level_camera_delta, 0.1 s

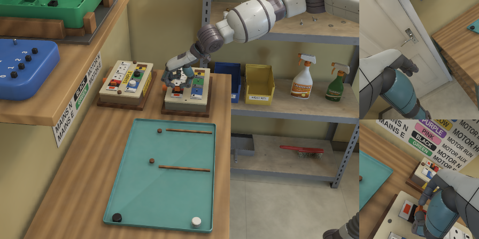R -7 861 1275, -4 100 -1, -99 -4 13, 7, tips 24 38 133, 27 75 135, 9 56 78. L 147 663 210, 0 100 0, 99 0 -12, 119, tips 21 14 152, 30 -130 154, 6 -130 154. Base. Camera 953, 0 63 78, 100 -1 0

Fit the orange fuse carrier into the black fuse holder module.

R500505500500500500493t501507497i501493497m500500500 L500500500
